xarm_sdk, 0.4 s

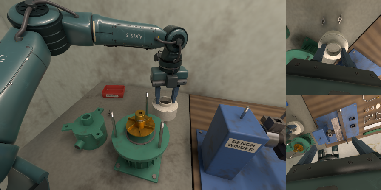R 422 -201 381, 0 0 -100, 0 -100 0, 110. L 485 88 145, 1 0 -100, 46 -89 0, 48. Base. Head 21 34. Camera 112 32 418, 77 30 -57, 36 -93 0
right.set_servo_cartesian([422.5, -201.1, 381.4, -180.0, 0.0, 0.0])
right.set_gripper_position(850)
left.set_servo_cartesian([485.2, 87.6, 144.6, 179.8, -0.3, 27.4])
left.set_gripper_position(372)
base.move(0.0, 0.0, 0.0)
head.move(21.2, 34.4)

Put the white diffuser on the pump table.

left.set_servo_cartesian([485.0, 87.4, 68.3, 179.8, -0.2, 27.9])
left.set_gripper_position(297)
base.move(-0.2, -0.2, 0.0)
